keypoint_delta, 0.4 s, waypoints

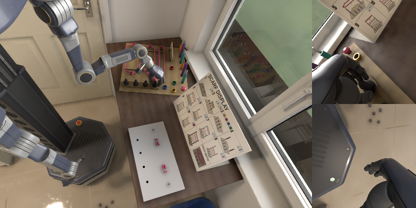R -426 1191 195, -76 58 29, 41 78 -48, 96, tips 15 -12 123, 21 106 124, 4 106 125, -13 107 122, -28 104 102. L 98 866 674, 0 100 0, -97 0 26, 23, tips 15 -28 124, 21 -66 125, 4 -66 125, -12 -66 122, -28 -68 109. Base. Camera 1656, 10 85 52, 99 -12 0

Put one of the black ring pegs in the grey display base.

R500500500t500500500 L500500500511500497489500503t500495500i500506500m500506500r500508500l500508500 B500500500
